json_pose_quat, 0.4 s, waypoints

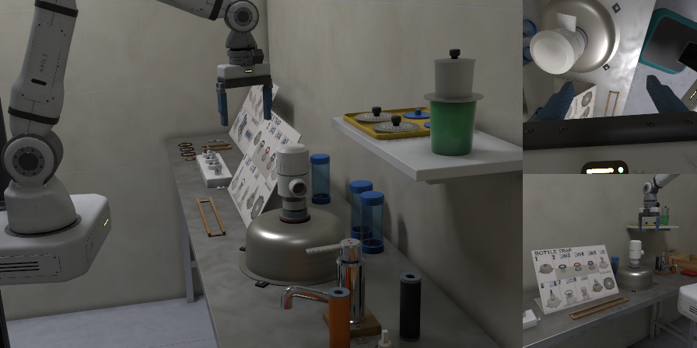R 527 62 1163, 0 0 -100, -91 -42 0, 96. Base. Camera 541 -1383 1450, 1 96 -28, 100 -2 -5
{"arm": {"position": [0.527, 0.062, 1.163], "rotation": [0.001, 0.844, -0.536, -0.001], "gripper": 0.096}, "base": [0.000, 0.000, 0.000]}

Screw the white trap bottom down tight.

{"arm": {"position": [0.505, 0.059, 1.166], "rotation": [0.005, 0.890, -0.457, -0.005]}}
